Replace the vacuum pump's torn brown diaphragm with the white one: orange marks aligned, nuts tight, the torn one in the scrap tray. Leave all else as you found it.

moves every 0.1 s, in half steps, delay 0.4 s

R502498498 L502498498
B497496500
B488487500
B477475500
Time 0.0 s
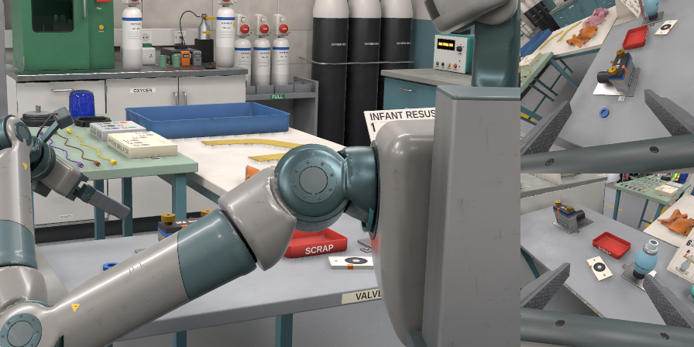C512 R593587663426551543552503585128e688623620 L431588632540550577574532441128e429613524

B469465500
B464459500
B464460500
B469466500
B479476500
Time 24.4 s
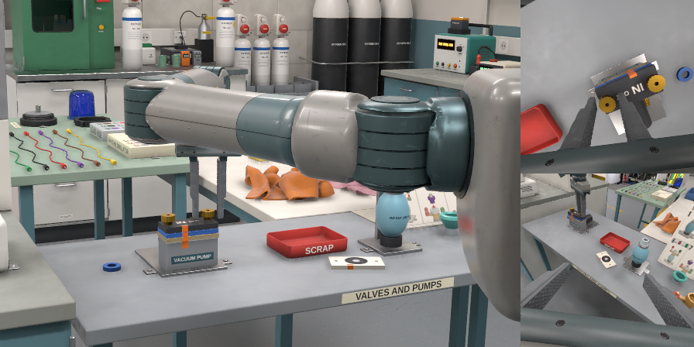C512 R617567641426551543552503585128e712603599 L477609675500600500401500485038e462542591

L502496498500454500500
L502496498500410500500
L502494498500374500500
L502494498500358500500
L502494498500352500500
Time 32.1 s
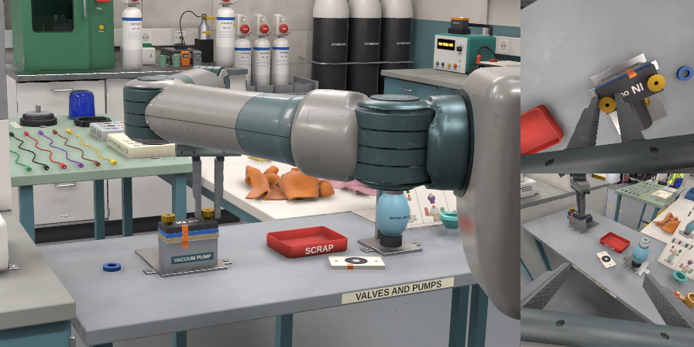C512 R617567641426551543552503585128e712603598 L477609675500600500401500483027e462542591

L500492498500350500500
L500492498500350500500
L500490498500350500500
L500490498500350500500
L502490498500348500500
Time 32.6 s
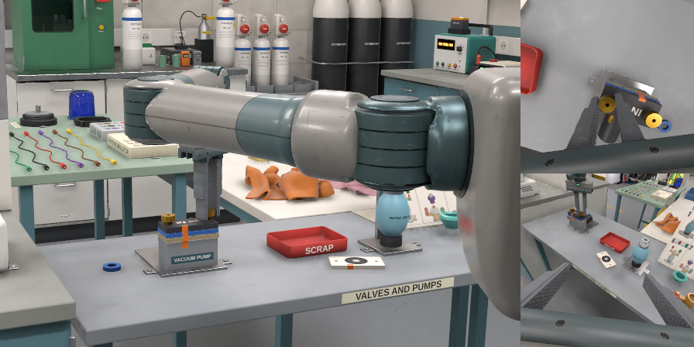C512 R617567641426551543552503585128e712603598 L477609675500600500450500413027e462542591

Re500502502 L502488498500348500500e504494506
L502488496500348500500e504490504
L502488496500350500500
L502488496500350500500
L502488496500350500500
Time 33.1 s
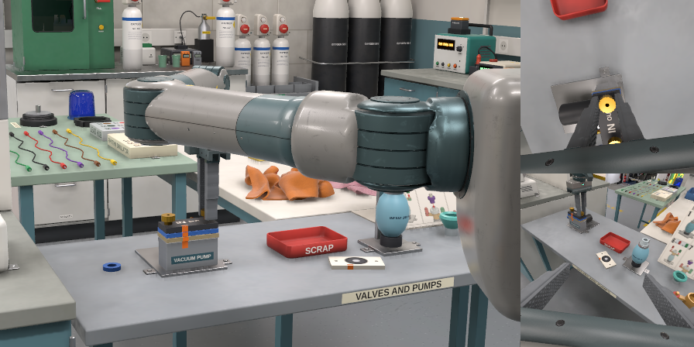C512 R617567641426551543552503585128e712603599 L477609675500600500549500413027e462542591

L502488496500350500500
L502488496500350500500
L502488496500350500500
L502488496500348500500
L502488496500348500500
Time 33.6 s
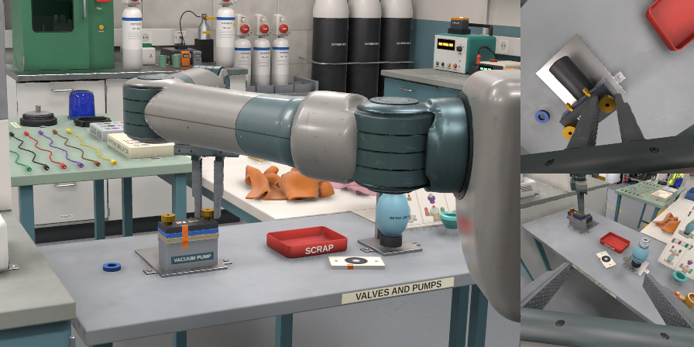C512 R617567641426551543552503585128e713603599 L477609675500600500600500499027e461542590

Re498502500 L502488496500350500500e506494508
L502488498500350500500
L502488498500350500500
L502488498500348500500
L502486498500350500500
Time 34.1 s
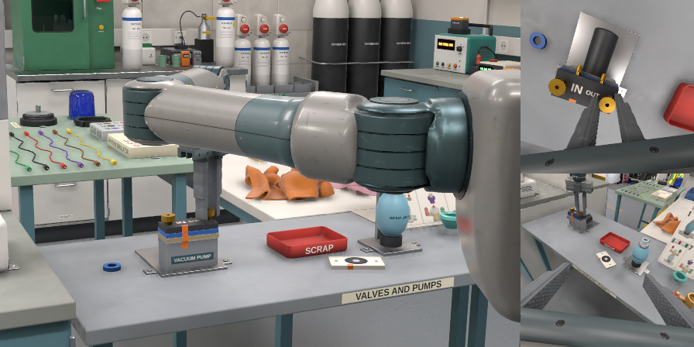C512 R617567641426551543552503585128e713603599 L477609675500600500550500586027e461542590

L502488498500374500500
L502488498500418500500
hold
hold
hold
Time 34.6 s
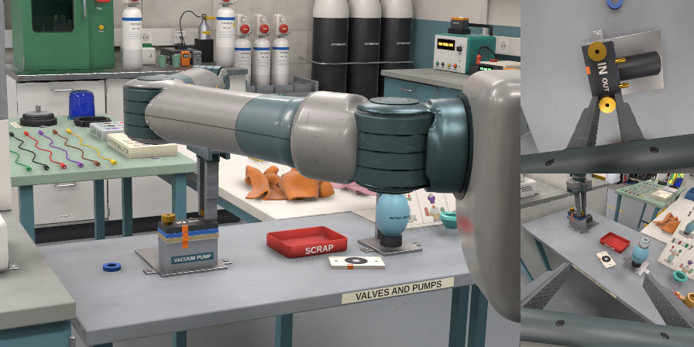C512 R617567641426551543552503585128e713603599 L477609675500600500451500587027e462542591

hold
L502488498500500500511
hold
hold
L502500496
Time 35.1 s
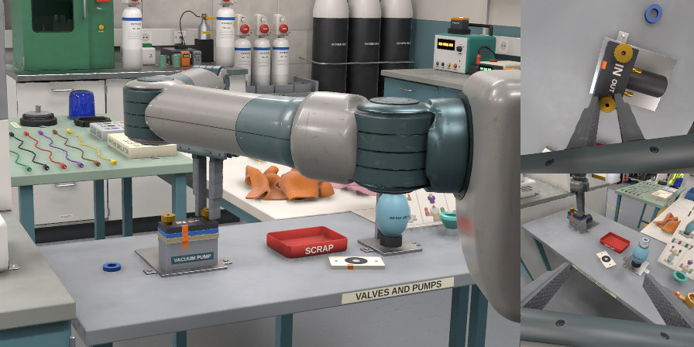C512 R617567641426551543552503585128e713603599 L477609675500600500423500564027e462542591

L502502496500508500500
L502500496500548500500
L502498496500592500500
L502498498500628502500e506498504
L502498498500642502500
